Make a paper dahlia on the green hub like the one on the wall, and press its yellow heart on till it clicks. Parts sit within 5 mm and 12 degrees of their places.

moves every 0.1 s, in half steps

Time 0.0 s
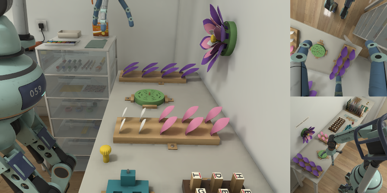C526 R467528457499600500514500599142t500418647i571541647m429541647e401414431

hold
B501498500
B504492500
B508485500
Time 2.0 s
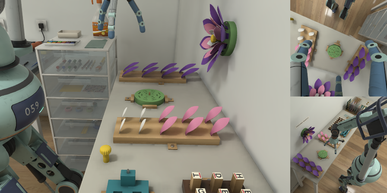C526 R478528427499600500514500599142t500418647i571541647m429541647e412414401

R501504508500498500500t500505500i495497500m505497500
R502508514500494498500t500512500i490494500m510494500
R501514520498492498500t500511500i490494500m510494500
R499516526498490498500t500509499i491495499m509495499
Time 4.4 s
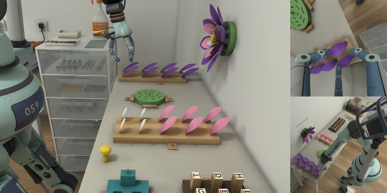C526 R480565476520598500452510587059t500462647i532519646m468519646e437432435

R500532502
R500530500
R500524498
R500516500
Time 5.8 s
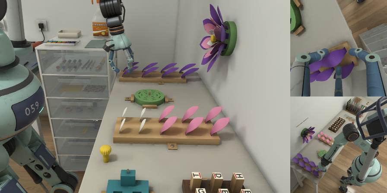C526 R479577475521598500451511587060t500462647i533519646m468519646e442438441

R500512500t500505500i496498500m504498500
hold
R500504500t500505500i496498500m504498500
R502502500t500499500i496498500m499500500
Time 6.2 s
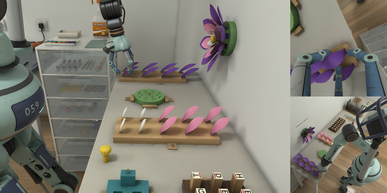C526 R479578475521598500451511587052t500465647i529517646m470518646e443440441

Rt500502500i500499500m501499500
hold
R502500500t500503499i501500500m502499500
hold
Ri499500500
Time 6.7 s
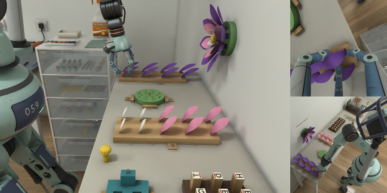C526 R480578475521598500451511587051t500467646i529516646m471518647e443440441

R500498500t500501500m501498500
R500496500
R500494500
R500492500
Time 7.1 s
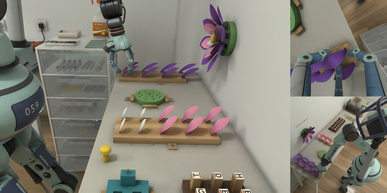C526 R480577475521598500451511587051t500466647i528516646m471518647e442439441

R500490500
R500490500
R500494500
R500498500
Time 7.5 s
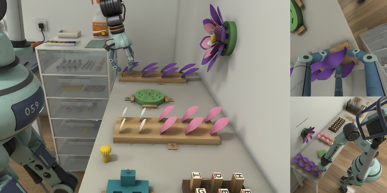C526 R480575475521598500451511587051t500466647i528516646m471517647e441438440

Rt500502500m502498499
hold
R500496500
R500478500
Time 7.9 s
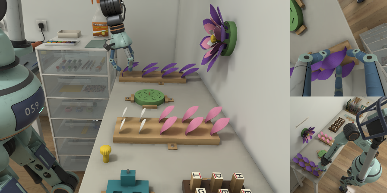C526 R480574475521598500451511587050t500467647i528516646m471517646e441438440

R500462498500502500500
R501462490502514500500
R504470481500530500500
R508480469500550500500
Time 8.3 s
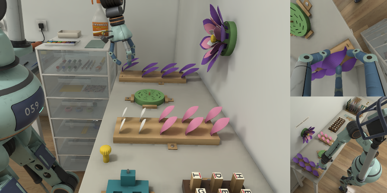C526 R480567472521598497466510593050t500467647i528516646m471517646e438433436

R510488456500568500500
R512494450500578502500
R513496448500584502500
R513498446500584500500
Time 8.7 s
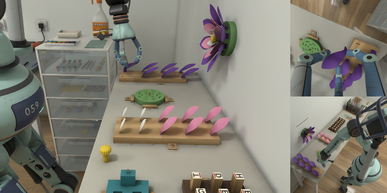C526 R483565461515598486525510596049t500467647i528516646m471517646e439432432

R511500446498584500500
R513500446498584502500
R513502446500582500500
R513502444500584500500
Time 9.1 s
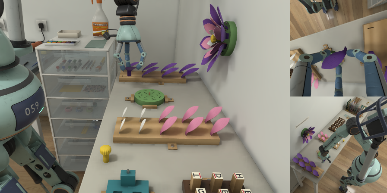C526 R485565448503598480578510562049t500467647i528516646m471517646e443433428

R513500446500584500500i499499500
R513500446500584500500
R513500444500584500500
R513500444500584500500t500502499m502498500
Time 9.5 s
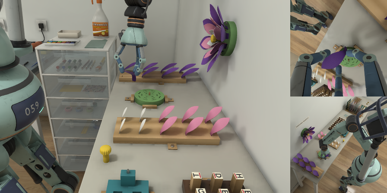C526 R488565436490598482599510502048t500467647i527515646m471517646e448434422

R513502444500582500500
R513504446500578500500
R512506450500572500500t500501500
R507510465500552500500
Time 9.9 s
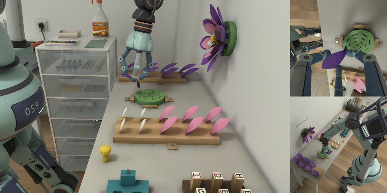C526 R490566425482598490585511448048t500468646i527515646m472517646e451435414

R505516477500534500500
R503526490500516500500
R500530498500504500500
R500518500
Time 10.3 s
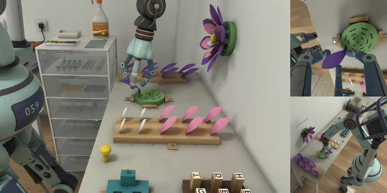C526 R490572424480598492578511439048t500468647i527515646m472516646e455438413

R500506500
hold
R500500500
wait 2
R498502502487494496500
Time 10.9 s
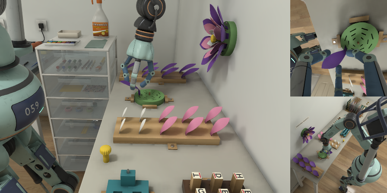C526 R490572423481598491579510439047t500468647i527515646m472516646e455439413

R499502506477488493500
R499504508481490494500
R500506502
R500510498
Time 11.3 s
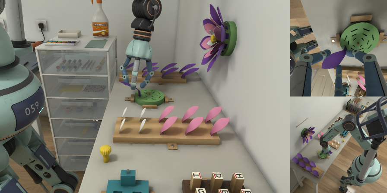C526 R490573424485597480582501443047t500468647i527515646m472516646e455440417

R500512500
R500512502
R500512500t500502500
R500512500
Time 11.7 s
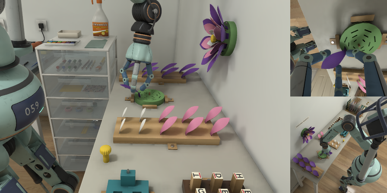C526 R490576424485597480582501443047t500468647i527515646m472516646e457442418

R500510500
R500506500
hold
hold
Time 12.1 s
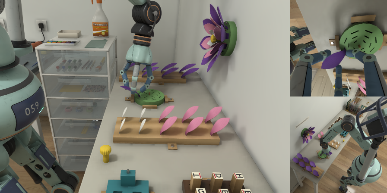C526 R490577424485597480582501443047t500469647i527515646m472516646e457442418

hold
Rt500501500m501499500
Rt500499500m500499500
Rt500498500i502501500m498501500
Rt500495500i504502500m496502500
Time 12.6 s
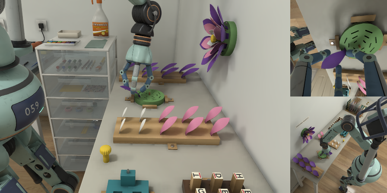C526 R490577424485597480582501443049t500467647i528516646m471517647e457442418

Rt500494500i505503500m495503500
Rt500496500m497502500
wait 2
Ri501501500
hold
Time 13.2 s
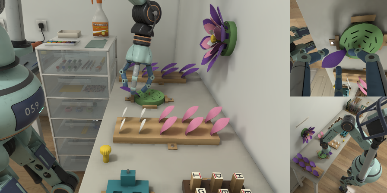C526 R490577424485597480582501443059t500462647i532518646m467519647e457442418

R500488500
R500468500
R501458504
R502460512502496498500
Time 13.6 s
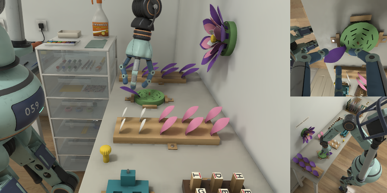C526 R490571424485597480582501443059t500462647i533519646m467519647e454439417

R506470529501490496500
R511480555503480492500
R517490580506472485500
R521496598508466483500
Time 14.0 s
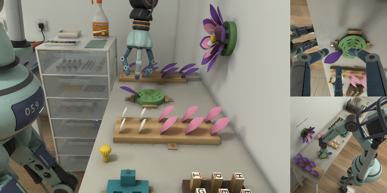C526 R493567436495598481589496455059t500462647i533519646m467519647e450436421

R522498606510462483500
R522500608512462482500
R522500608512462482500
R522502602512464484500
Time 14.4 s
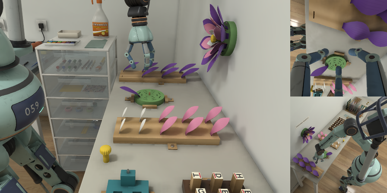C526 R498566460512599489597486482059t500462647i533519646m467519647e448438431

R519504584512468486500
R514508563511476490500
R509516537507486495500
R504526516504494497500
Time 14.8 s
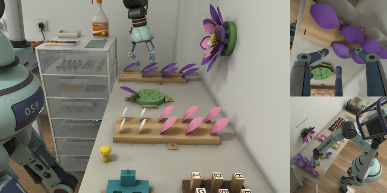C526 R502568474520598499598480499059t500462647i533519646m467519647e448441436

R501524504
R500512500
hold
hold
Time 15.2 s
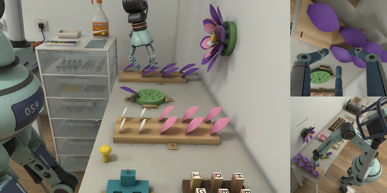C526 R502572475521598500598479500059t500462647i533519646m467519647e449443437

hold
hold
R500510498
R498520498
R498522500
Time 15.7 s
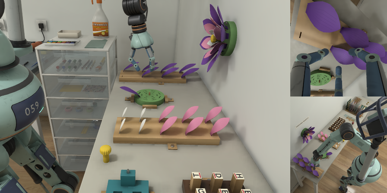C526 R502574475521598500598479500059t500462647i533519646m467519647e450444438

R498520500
R500514500
R500510500t500506500i496498500m504497500
R500506500
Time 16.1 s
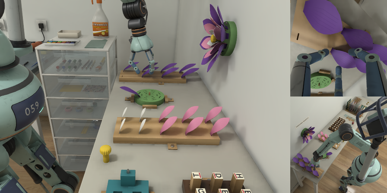C526 R502577475521598500598479500055t500465647i531518646m469518647e451446439

R500504500t500506500m504497500
Rt500501500i499500500m502499500
Rt500500499i499499499
R502500500i499499499m502500499
Ri499499500
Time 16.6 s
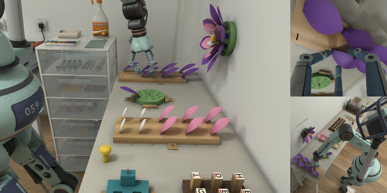C526 R502578475521598500598479500051t500468646i531517646m470517647e452446439

R502500500
hold
R502498500m501500500
R500496500
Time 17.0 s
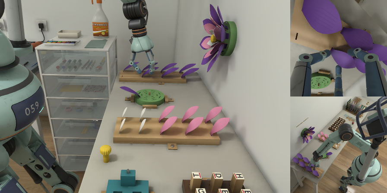C526 R502577475521598500598479499051t500468646i531517646m471517646e452446439

R500494500
R500492500
R500490500
R500490500
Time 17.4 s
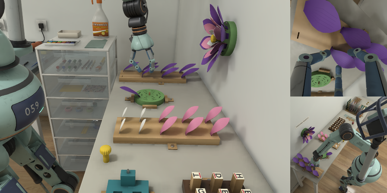C526 R502575475521598500598479500051t500468646i531517646m471517646e451445438

R500494500
hold
hold
hold
R500478500
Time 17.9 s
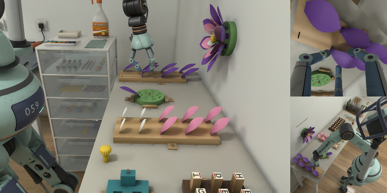C526 R502575475520598500598480500051t500468646i531517646m471517646e451444438

R500458498
R499456490500508500500
R497468478500522500500
R496480458500542500500
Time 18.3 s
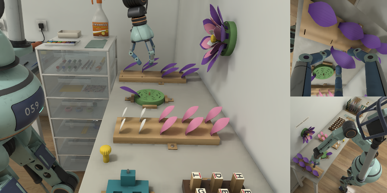C526 R502566471521598498597479488051t500468646i530517646m471517646e447439434

R498486440500558500500
R496492424500572502500
R495498414500580502500
R497500414500584500500
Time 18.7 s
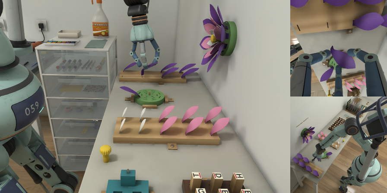C526 R501565454516598488576480438051t500468646i530517646m471517646e447436428

R497500414498584500500
R496500412498586500500i499500500
R496500412500586500500
R496500410500586500500
